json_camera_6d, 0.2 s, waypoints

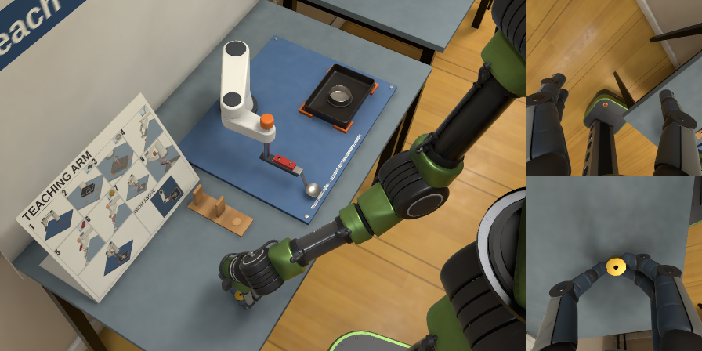R -57 282 1375, -1 57 82, 75 54 -37, 19, tips 0 -18 145, 12 19 146, -12 18 147. L -261 483 1042, -13 50 86, -19 -86 47, 126, tips 0 75 145, 12 -74 147, -12 -74 147. Base. Camera 2092, 1 -57 -82
{"right": {"position": [-0.057, 0.282, 1.375], "rotation": [0.656, -0.616, 0.435, 0.754, 0.544, -0.367], "gripper": 0.019, "thumb": [0.000, -0.018, 0.145], "index": [0.012, 0.019, 0.146], "middle": [-0.012, 0.018, 0.147]}, "left": {"position": [-0.261, 0.483, 1.042], "rotation": [-0.973, 0.104, -0.208, -0.193, -0.861, 0.471], "gripper": 0.126, "thumb": [0.000, 0.075, 0.145], "index": [0.012, -0.074, 0.147], "middle": [-0.012, -0.074, 0.147]}, "base": [0.000, 0.000, 0.000]}

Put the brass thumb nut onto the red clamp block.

{"right": {"position": [-0.048, 0.248, 1.364], "rotation": [0.689, -0.600, 0.408, 0.725, 0.563, -0.397], "gripper": 0.004, "thumb": [0.000, -0.011, 0.143], "index": [0.012, 0.012, 0.144], "middle": [-0.012, 0.010, 0.144]}, "left": {"position": [-0.261, 0.483, 1.042], "rotation": [-0.973, 0.104, -0.208, -0.193, -0.861, 0.470], "gripper": 0.126, "thumb": [0.000, 0.075, 0.145], "index": [0.012, -0.074, 0.147], "middle": [-0.012, -0.074, 0.147]}, "base": [0.000, 0.000, 0.000]}
